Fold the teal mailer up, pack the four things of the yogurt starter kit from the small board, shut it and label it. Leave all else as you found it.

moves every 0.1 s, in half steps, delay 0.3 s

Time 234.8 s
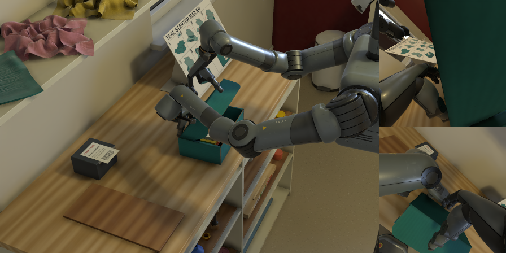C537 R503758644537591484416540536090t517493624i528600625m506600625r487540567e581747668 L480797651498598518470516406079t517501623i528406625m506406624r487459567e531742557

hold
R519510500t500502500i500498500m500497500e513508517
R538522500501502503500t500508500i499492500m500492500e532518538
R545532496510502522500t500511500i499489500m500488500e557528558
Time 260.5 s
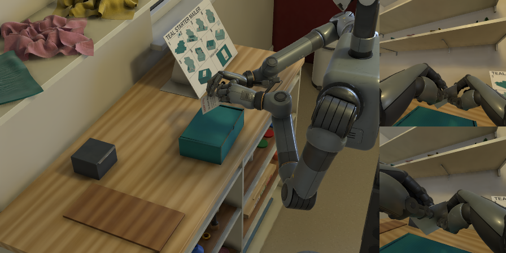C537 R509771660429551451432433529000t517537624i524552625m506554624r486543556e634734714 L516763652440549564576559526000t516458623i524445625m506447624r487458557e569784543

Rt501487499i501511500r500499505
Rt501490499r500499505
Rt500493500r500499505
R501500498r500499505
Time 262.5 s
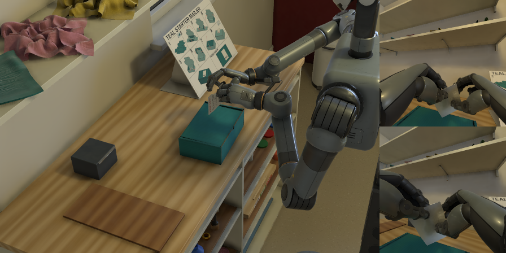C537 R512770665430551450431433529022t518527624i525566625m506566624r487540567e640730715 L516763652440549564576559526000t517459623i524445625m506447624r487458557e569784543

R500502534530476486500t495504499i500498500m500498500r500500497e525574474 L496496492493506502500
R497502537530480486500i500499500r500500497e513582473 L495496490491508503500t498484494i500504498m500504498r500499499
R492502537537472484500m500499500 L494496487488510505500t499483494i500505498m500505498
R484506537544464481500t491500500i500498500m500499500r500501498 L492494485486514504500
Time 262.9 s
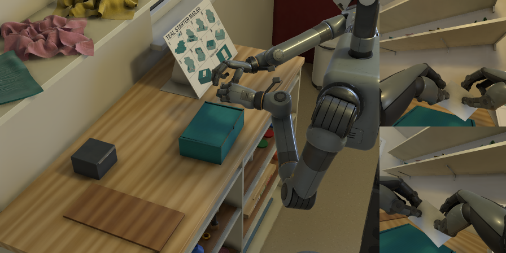C537 R516768672445567449422437501011t526535622i525562624m506563623r487541564e646734712 L516764653443550565577560522000t520462625i524447624m506448624r487458557e568784543

R476506536548460480500t490500500m500498499 L490494484484516505500
R470506534549458478500t489499500i500497499m500497499r500501498 L490494484483518507500
R468506534549460478500t489498501i500497499m500497499 L491494482481520507500
R472506514545460479500t496501500i500497499m500497500r500500498 L495498490482522505500t497488496
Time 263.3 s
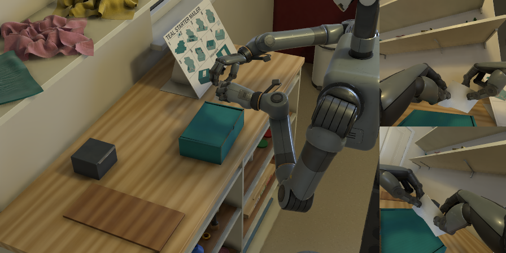C537 R515770676464583458419450469004t529541620i525561624m506562624r487541561e636739713 L515764654448554566577563509000t523462625i524448624m506451623r486457556e564783539

R476506509542462482500t499503500m500498500r500500498 L492498498484522505500t498490496i500505498m500501499e463480471
R479506508537466483500t500505499i500496500m500498500r500501498 L494498500484520505500
R486504506525478487500i500497500m500497500r500501498 L494500500484518505500
Rt499492503i500504502m500503502r500500501 L496500501486516504500t498490497
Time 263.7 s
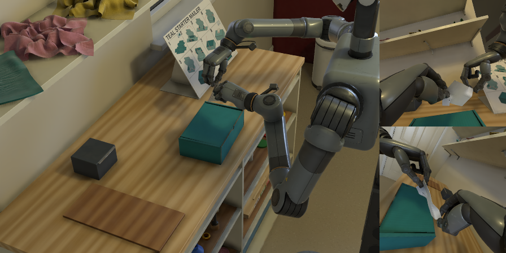C537 R509772682490598485431483429000t518541621i524557623m506558623r487542559e616734714 L513763651456561565573567486000t521459624i524446624m506451623r486457556e558780531

Rt499494502i500502500m500503501r500498509 L498498499491512503500
Rt499494502i500501501m500501501r500499506
Rr500499506
R498500499 L500500500
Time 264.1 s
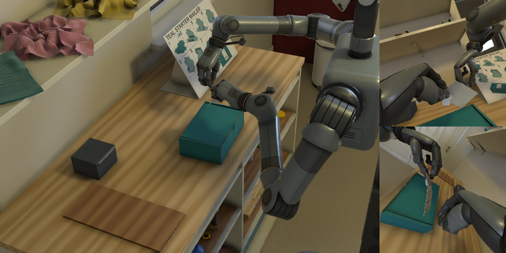C537 R507773684497600496438495421004t517538623i525559624m506559624r487541561e609733713 L512763651461567564568567471000t521459624i524446624m506451623r486457556e552776528

Lt500490496m500502499
hold
hold
L502498501494494504500
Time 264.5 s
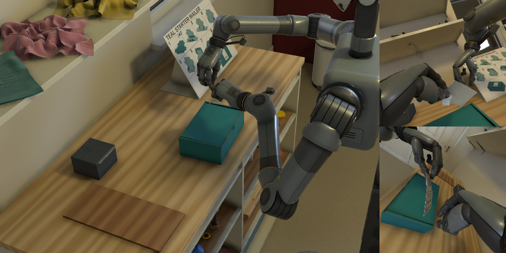C537 R507773684497600496438495422006t517536623i524558625m506558624r487540566e609733713 L512763651462567564568567471000t521459624i524446624m506450623r486457556e551776528

L503498499489490509500
L504500501486486510500
L504500501484484512500
L502498501482484511500t501491497i499506498
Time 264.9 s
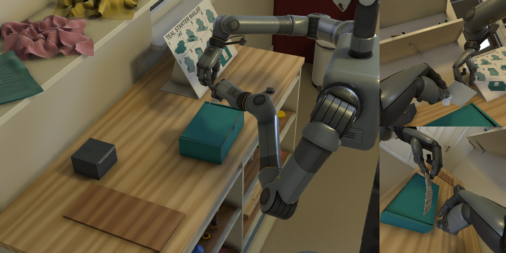C537 R507773684497600496438495422006t517536623i524558625m506558624r487540566e609733713 L512763651458568561568568471000t521459624i524446624m506451623r486457556e551776530

L502498501481484513500
L504498501481482513500e495500536
L504500501481482513500
L504500501483482513500
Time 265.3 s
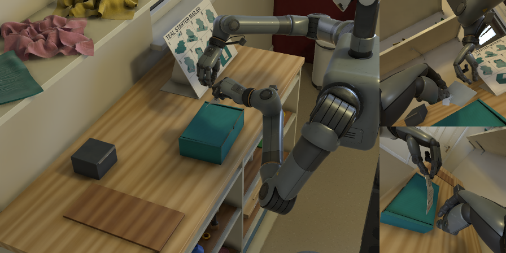C537 R507773684497600496438495422006t517536623i524558625m506558624r487540566e609733713 L513763651446571546565569470000t521459624i524446624m506451623r486457556e551777537

L502498501483482513500
L502500501482484511500
L502500501484486512500
L502500501486486510500
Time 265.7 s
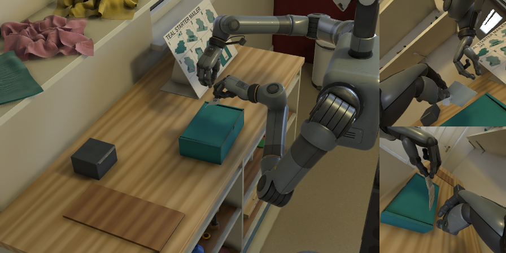C537 R507773684497600496438495422006t517536623i524558625m506558624r487540566e609733713 L513763650433569526562572469000t521459624i524446624m506451623r486457556e551777545

L502500501487488508500
L502500501492492506500
L500500500
hold
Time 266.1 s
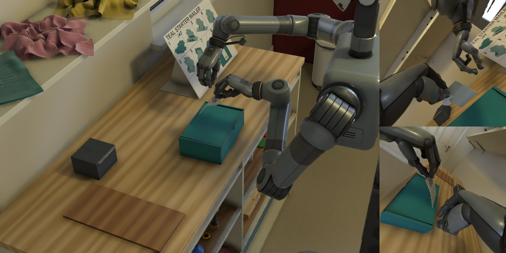C537 R507773684497600496438495422006t517536623i524558625m506558624r487540566e609733713 L513763650427567512561572467000t521459624i524446624m506451623r486457556e551777551

hold
L498506499
L498512499
L498518499e494498492
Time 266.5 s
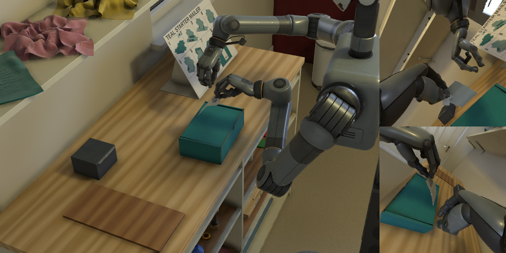C537 R507773684497600496438495422006t517536623i524558625m506558624r487540566e609733713 L513763650425566509560573467000t521459624i524446624m506451623r486457556e551777552

L498520499
L499520497
R499502496 L503520497
R492508474 L512522495
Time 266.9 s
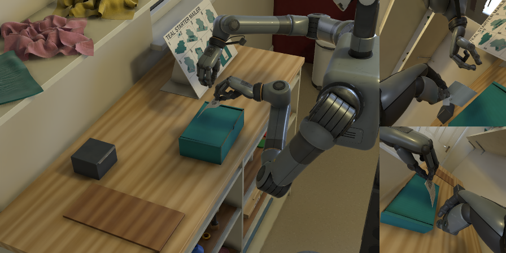C537 R507773684497600496438495422006t517536623i524558625m506558624r487540566e609733713 L512767650425566509560573467000t521459624i524446624m506451623r486457556e551776551

R482514450 L520526492
R475520433 L523528488
R473524426 L523530488
R476532429 L518530491
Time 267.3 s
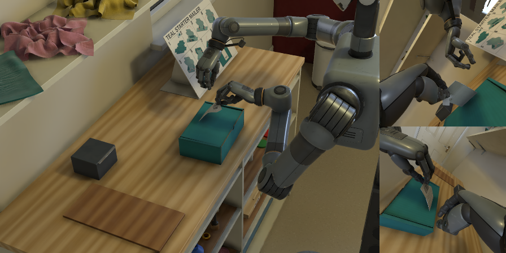C537 R505775678497600495438495422006t517536623i524558625m506558624r487540566e607734712 L515772649425566509560573467000t521459624i524446624m506451623r486457556e553778549

R481540435 L514528494
R488546446 L509520497
R494546458 L507514498
R497530476
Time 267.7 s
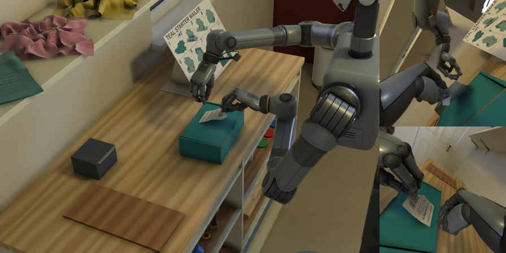C537 R500782663497600496438495422006t517536623i524558625m506558624r487540566e600739707 L519778647425566509560573467000t521459624i524446624m506451623r486457556e555779546

hold
L500500500
hold
hold
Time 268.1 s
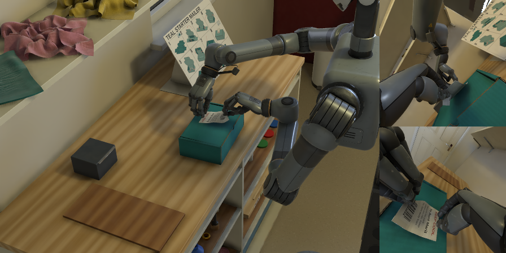C537 R499788657497600496438495422006t517536623i524558625m506558624r487540566e599743705 L519780647425566509560573467000t521459624i524446624m506451623r486457556e556779546

R500500500
L498498499
L494496500
L492496499
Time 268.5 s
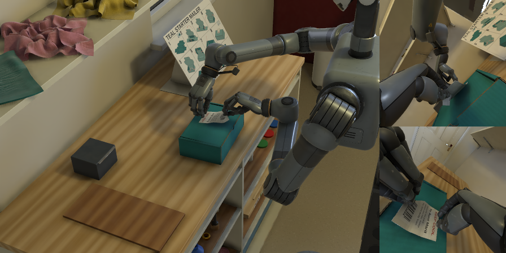C537 R499788657497600496438495422006t517536623i524558625m506558624r487540566e599743705 L519780647425566509560573467000t521459624i524446624m506451623r486457556e556779546

L492498499
L494500500
hold
hold
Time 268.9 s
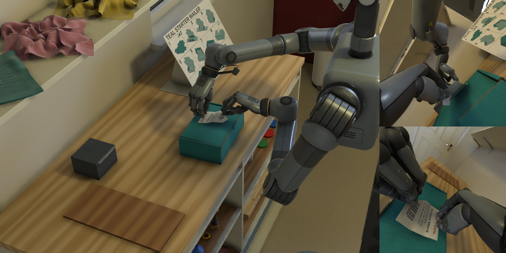C537 R499788657497600496438495422006t517536623i524558625m506558624r487540566e599743705 L518780647425566509560573467000t521459624i524446624m506451623r486457556e555779546

hold
R503504499
R505514497
R504522499
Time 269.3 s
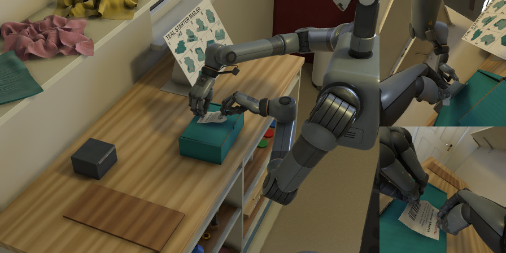C537 R499788657497600496438495422006t517536623i524558625m506558624r487540566e599743705 L518780647425566509560573467000t521459624i524446624m506451623r486457556e555779546

R503520499
R500518500
R500516500 Lt500490497i499507498
R500514500t499499501 Lt501488496i499508497m500503499
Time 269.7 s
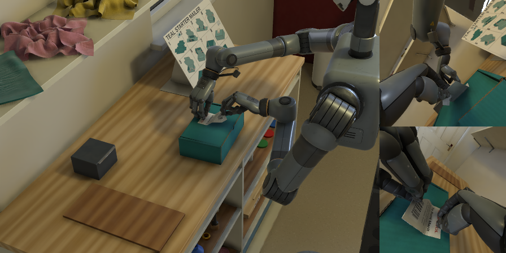C537 R500791657496600496438495422005t518536623i524558625m506558624r487540566e599744705 L518780647425566509560573467000t522459624i524446624m506451623r486457556e555779546

R500512500t499498501 Lt501487496i499509497
Lt501486495i499509496
Rt498498501 Lt501488496i499508497m500502499
Lt500490496i499507497m500501499
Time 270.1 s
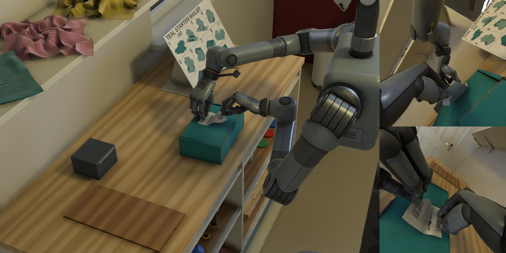C537 R500791657497600496438495422005t518537623i524558625m506558624r487540566e599744704 L518780647425566509560573467000t522459624i524446625m506451623r486457556e555779546

Rt498497501 Lt501489496i499508497m500502499
Lt501487495
Lt500493498i500504498m500501499
Rt498497500 Lt500500501i500499500m500499500
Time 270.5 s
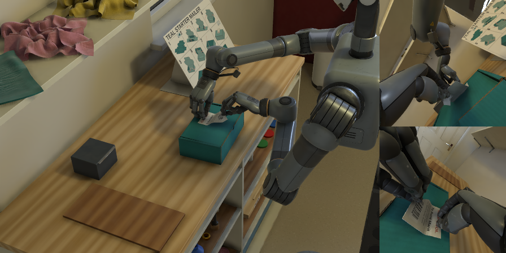C537 R500791657497600496438495422005t517537624i524558625m506558624r487540566e599744705 L518780647425566509560573467000t522459624i524447624m506452623r486457556e555779546

Lt500501500
Rt498496500 Lt500502500i500499500m500498500
R499512502 Lt500502499i500498500m500498500
Lt500503499i500497500m500497500
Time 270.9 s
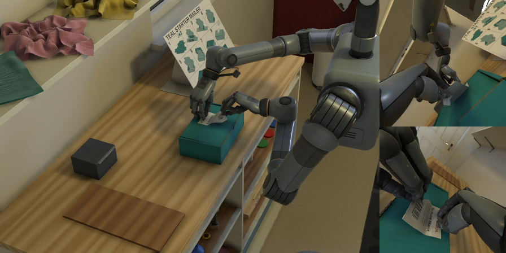C537 R500791657497600496438495422005t517536623i524558625m506558624r487540566e599744704 L518780647425566509560573467000t522460625i524445625m506451623r486457556e555779546

Lt498509499i501492500m500491501r500501504
Rt498497501 Lt496512499i501491500m500488502r500503506
Lt494511498i501494500r500503507
Lt493507498m500494501r500501505
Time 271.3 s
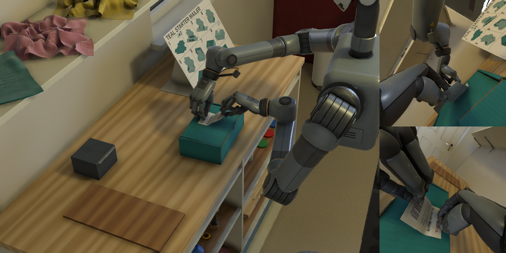C537 R500791657497600496438495422006t517536623i524558625m506558624r487540566e599744704 L518780647425566509560573467005t522465624i525442624m506446623r486457557e555779546

Lt494503499r500500504
Lt495500499
Rt497496502 Lt496499500r500500502
Lt497498500
